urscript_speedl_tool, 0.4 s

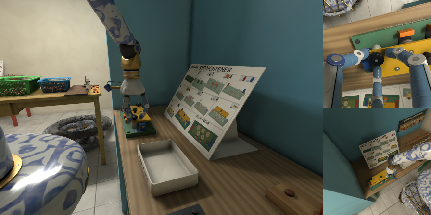R -110 211 578, 0 100 1, 40 -1 91, 36, tips 0 -26 147, 23 13 147, -22 13 147. Base. Camera 280, 0 29 96, 100 -1 0

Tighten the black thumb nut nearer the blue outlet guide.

speedl(in_tool([-0.003, 0.001, -0.001, -0.01, -0.01, -2.14]), a=5)
rq_move(191)
set_thumb([0.000, 0.000, 0.000])
set_index([0.000, 0.000, 0.000])
set_middle([0.000, 0.000, 0.000])
set_base([0.000, 0.000, 0.000])
